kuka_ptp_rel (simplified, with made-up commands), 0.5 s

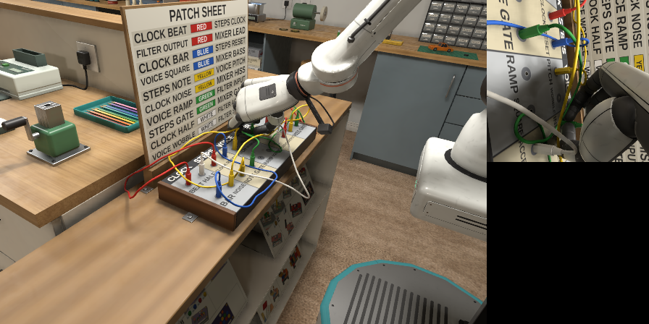R joints -26 13 133 -126 30 82, 593 132 47, 35 -49 -80, 82 57 1, 0, tips 22 53 154, 26 78 158, 9 64 89, -14 61 80, -31 59 72. Torso joints 459. Base. Camera 245 830 421, 40 -76 -51, -87 -50 6

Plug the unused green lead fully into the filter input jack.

PTP_REL {A1 -0.05, A2 -0.73, A3 0.10, A4 1.23, A5 -0.31, A6 -1.16}
GRIP(7.6)
SET_thumb({thumb_x -2.1, thumb_y -26.9, thumb_z 10.5})
SET_index({index_x -5.3, index_y 28.7, index_z 10.3})
SET_middle({middle_x -1.0, middle_y -0.6, middle_z 12.8})
SET_ring({ring_x -0.1, ring_y -4.0, ring_z 8.4})
SET_little({little_x 0.0, little_y -2.8, little_z 8.4})
